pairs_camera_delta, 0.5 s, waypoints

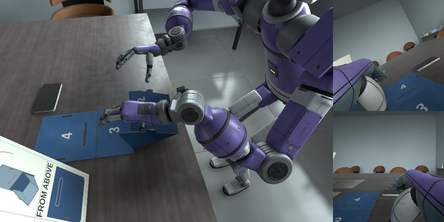R -125 -143 802, -41 91 6, -88 -38 -29, 96, tips 15 -12 123, 21 106 124, 4 106 125, -12 107 122. L -129 36 639, -53 47 70, 85 33 42, 96, tips 15 12 123, 21 -106 124, 4 -106 125, -13 -107 122. Base. Camera 600, 2 -68 -74

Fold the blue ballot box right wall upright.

R: position x=+13 y=+13 z=+60 rotation rx=-14.0 ry=+6.8 rz=-2.9 thumb thumb_x=+0 thumb_y=+0 thumb_z=+0 index index_x=+0 index_y=+0 index_z=+0 middle middle_x=+0 middle_y=+0 middle_z=+0 ring ring_x=+0 ring_y=+0 ring_z=+0 | L: position x=-9 y=-3 z=+19 rotation rx=-9.7 ry=-2.1 rz=+3.0 thumb thumb_x=+0 thumb_y=+0 thumb_z=+0 | base forward=+0 left=+0 turn_left=+0.0
